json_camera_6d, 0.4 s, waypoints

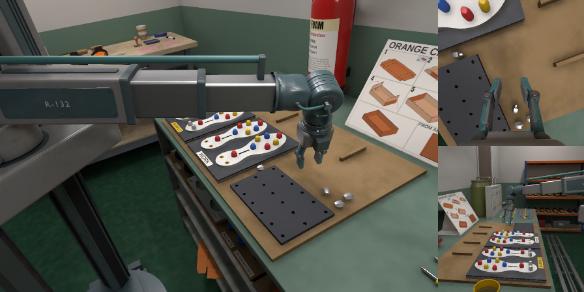R 241 37 736, 13 64 76, 97 -24 3, 38. Base. Camera 525, -12 -83 -54
{"arm": {"position": [0.241, 0.037, 0.736], "rotation": [-0.204, -0.728, 0.655, 0.970, -0.241, 0.035], "gripper": 0.038}, "base": [0.000, 0.000, 0.000]}

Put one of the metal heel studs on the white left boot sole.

{"arm": {"position": [0.117, 0.031, 0.791], "rotation": [-0.451, -0.436, 0.778, 0.884, -0.340, 0.322], "gripper": 0.038}, "base": [0.000, 0.000, 0.000]}
